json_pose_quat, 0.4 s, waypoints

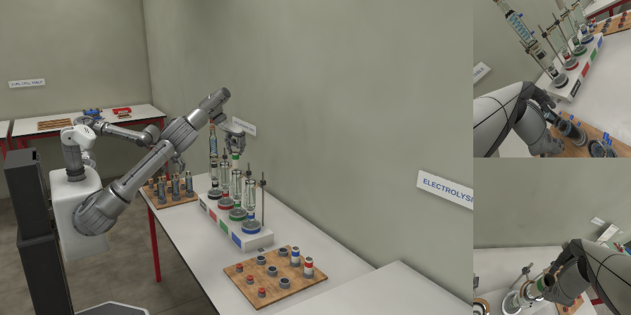R 704 -63 389, 0 0 -100, 68 -73 0, 15, tips 15 27 134, 17 69 136, 7 47 74, -11 44 66. L 537 358 184, 0 0 -100, -85 52 0, 61, tips 12 -12 134, 26 -89 136, 7 -90 135, -11 -43 71. Base. Camera 12 -1412 924, 43 83 -35, 89 -46 -2
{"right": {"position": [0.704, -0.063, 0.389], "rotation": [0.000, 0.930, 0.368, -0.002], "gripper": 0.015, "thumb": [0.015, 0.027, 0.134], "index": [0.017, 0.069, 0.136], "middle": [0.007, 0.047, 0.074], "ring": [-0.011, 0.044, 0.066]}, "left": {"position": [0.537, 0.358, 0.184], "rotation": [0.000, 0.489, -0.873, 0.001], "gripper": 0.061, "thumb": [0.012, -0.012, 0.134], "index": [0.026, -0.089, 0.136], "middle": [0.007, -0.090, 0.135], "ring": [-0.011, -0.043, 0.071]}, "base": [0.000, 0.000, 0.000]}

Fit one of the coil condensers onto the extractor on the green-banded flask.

{"right": {"position": [0.705, -0.066, 0.388], "gripper": 0.000, "thumb": [0.015, 0.033, 0.133], "index": [0.017, 0.064, 0.135]}, "left": {"position": [0.538, 0.355, 0.185], "gripper": 0.062, "middle": [0.007, -0.089, 0.135]}}
